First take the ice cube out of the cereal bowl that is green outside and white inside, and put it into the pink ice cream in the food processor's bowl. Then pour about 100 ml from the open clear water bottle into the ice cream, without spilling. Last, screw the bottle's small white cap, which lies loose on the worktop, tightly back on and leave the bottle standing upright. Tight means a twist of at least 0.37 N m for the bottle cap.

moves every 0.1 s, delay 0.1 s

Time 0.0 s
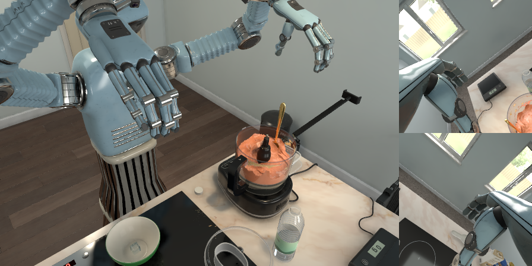C537 R479567357500600500563500422108t516523626i525655627m507655627r489656622l472656603e394566380 L569580442500600500438500578108t516477626i525345627m506345627r489344622l472344603e544589523

hold
Ri499500500m500498500
Ri497500500m499478502r500488503l500497502
Ri494500500m498444491r499453501l502470515
Ri493500500m500428471r500421477l507429508
Rm502441455r501426450l509413472
Ri497500500r501458453l504442448
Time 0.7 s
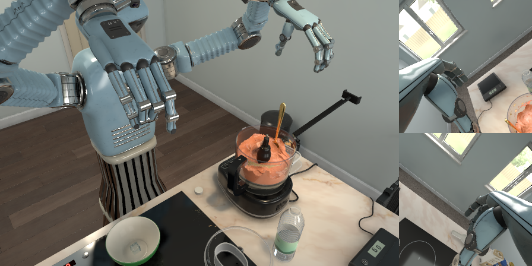C537 R479567357500600500563500422078t516522627i517655627m506579600r489576600l478582610e394566380 L569580442500600500438500578108t516477626i525345627m506345627r489344622l472344603e544589523

Rr501488477l502478458
Rt500499500m500498495r501499496l501497482
Rm500499498r501499497l502500497
Rt500502500i500496500r501499495l501500494
R498503501500498500500t500518501i500488500
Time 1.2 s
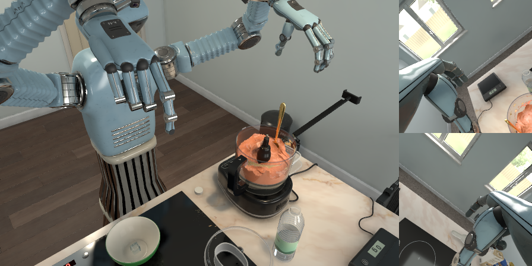C537 R479567357500600500563500422073t516522627i516654627m507569582r490564574l479561566e394566380 L569580442500600500438500578108t516477626i525345627m506345627r489344622l472344603e544589523

R497507501500496500500t500521501i500488500l501500497
R495513501500492499500t500508499i500488500
R493520502500488499500t500506500i500488500
R490526503500485499500t500503500i500488500
R489529503500483499500i500488500
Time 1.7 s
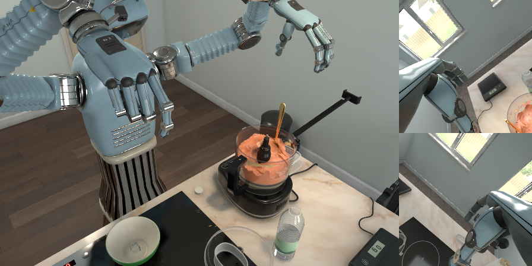C537 R476576358501600499576499435046t516539629i516633627m507569582r491563571l479561563e385573377 L569580442500600500438500578108t516477626i525345627m506345627r489344622l472344603e544589523

R489530503501482499500t500506498i500488500
R489531504501481499500t500507500i500488500
R489531504501481499500t500512500i500495500
R488531503501482499500t500512500i500495500
R488532503500482499500t500512499i500496500e474514507
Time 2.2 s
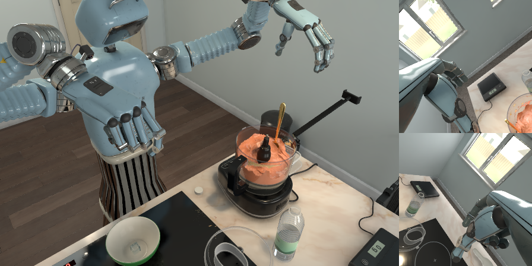C537 R470593360503600500594497465026t517552628i516620627m507569582r491563571l479561563e368585377 L569580442500600500438500578108t516477626i525345627m506345627r489344622l472344603e544589523

R489532504500481499500t499500500i500498500e478512507
R489531504501481499500t499501500i500496500m500499497r500500497l501500497
R489531503501482499500t499502500i500499500m500499500r499500500l501500500
R489532503501482500500i500497500m500499498r500500499l501500499
R489532503500482500500i500499500m500499496r500500498l500500498
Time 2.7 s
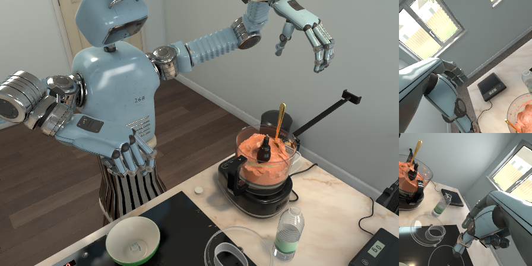C537 R464611362504600501600496500019t517557628i516615627m507569582r491563571l479561562e358592380 L569580442500600500438500578108t516477626i525345627m506345627r489344622l472344603e544589523

R490531503500482499500i500501500m500499500r500500501l501500501
R489531503501481499500t499500500i500501500
R489532503501481500500t499501500i500499500m501499498r499500500l501500500
R490533504500481500500m501499496r500500497l501500497e504515495
R490535505500482499500r500500496
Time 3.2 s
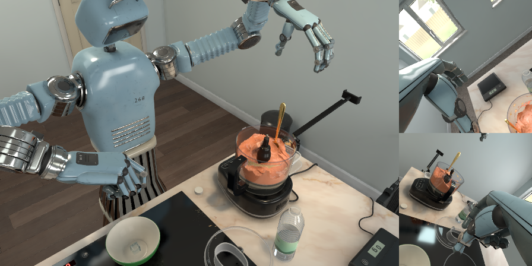C537 R459629364505600503593494535017t517558628i516614627m507569581r491563570l479561561e358601378 L569580442500600500438500578108t516477626i525345627m506345627r489344622l472344603e544589523

R490538505500482500500i500502500m500500501r500500502l501500502
R492544506500483500500i500501500l500500502
R495549508500485500500t499501500i500499500m500499497r499501500l501500500
R497552509499488500500m500499496r500500497l501500497e507522496
R499551510499492500500r500500496l501500496
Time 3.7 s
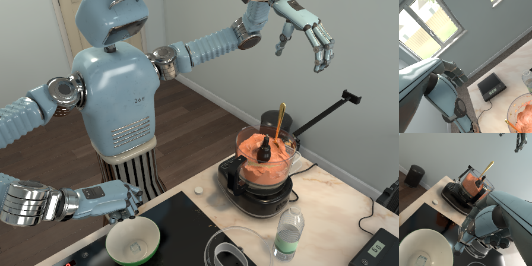C537 R455654368506600504579493562016t517558628i516614627m507569581r491563569l479561561e362614375 L569580442500600500438500578108t516477626i525345627m506345627r489344622l472344603e544589523

R501546509500496500500m501499496r500500496l501500497
R502540508500498500500t499503499i500503500m501500501r500501504l501500503
R503530506r500500503l501499504
R502519505
R501509502r499500501l500500501
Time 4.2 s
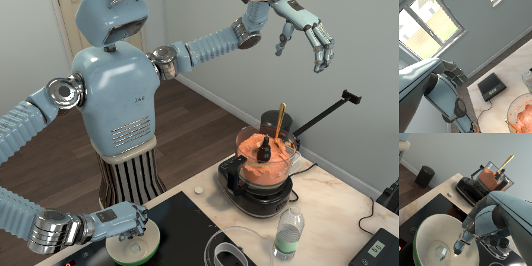C537 R456674372505600505576493565016t517561627i516616627m507570581r491562570l480560562e363623376 L569580442500600500438500578108t516477626i525345627m506345627r489344622l472344603e544589523

R500503501r499501501
hold
hold
R500505500
R499511500
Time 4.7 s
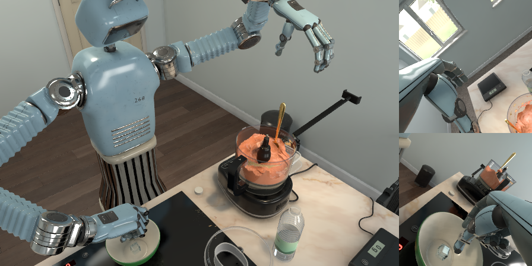C537 R456676372505600504576493565015t517561627i516616627m507570581r490563571l479560563e363624376 L569580442500600500438500578108t516477626i525345627m506345627r489344622l472344603e544589523

R499521500e502507500
R499528499
R499527499
R499522500
R500516501
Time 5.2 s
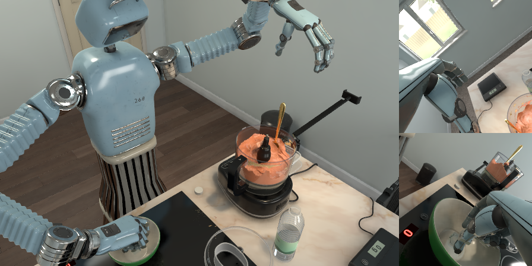C537 R456689372505600505576493565015t517561627i516616627m507570581r490563571l479560563e365630376 L569580442500600500438500578108t516477626i525345627m506345627r489344622l472344603e544589523

R500511501
R500506500
hold
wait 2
Rt499505499i500495500
hold
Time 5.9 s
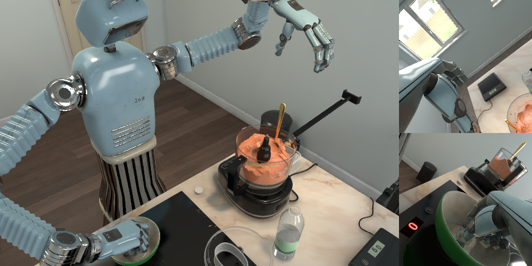C537 R456692372505600504576493565014t518562627i516615627m507570581r490563571l479560563e365632377 L569580442500600500438500578108t516477626i525345627m506345627r489344622l472344603e544589523

Rt499505499i500495500
Rt498505501i500495500
Rt498505501i500495500
Ri500495500
Rt498505499i500499500
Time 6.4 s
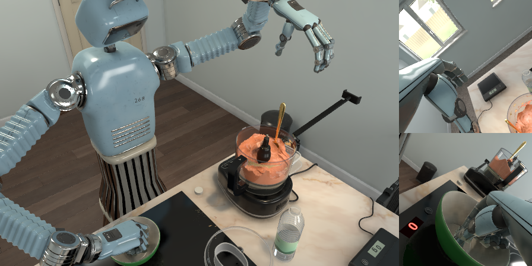C537 R456692372505600504576493565002t518570628i516608627m507569582r490563571l479560563e365632377 L569580442500600500438500578108t516477626i525345627m506345627r489344622l472344603e544589523

Rt498502499i500497499m500500499
Rt498504499i501494499m500499496r500500496l501500497
Rt498506499i501490498l502500496
R499497500r500500496
R499491500m501499496r500500496l501500496
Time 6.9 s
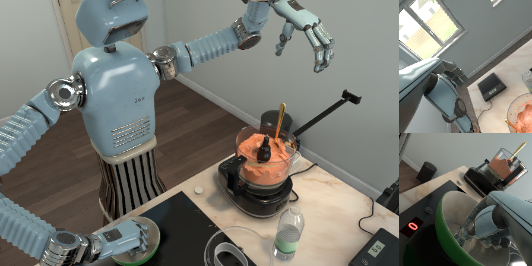C537 R456691372505600504576493565000t518572628i516607627m507568581r491563568l480560559e365632377 L569580442500600500438500578108t516477626i525345627m506345627r489344622l472344603e544589523

R500480500m501499496r500500496
R500470501i502491499m501499496r500500496l500500497
R502461502m501499496r499500496l500500497e497478497
R505453504500501500500e497474497
R511452508500503500500t498506498m501499496r499500497l501501497e497475498
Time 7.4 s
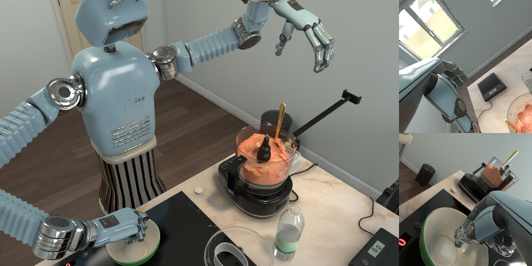C537 R457673372505600504576493564000t518571628i517607627m507565581r491562562l479561554e363622376 L569580442500600500438500578108t516477626i525345627m506345627r489344622l472344603e544589523

R518455514500505499500
R524458518499507498500r500501498l500501497
R528461520499509498500
R529462522499509498500m501499496r500502498
R529463522498509498500
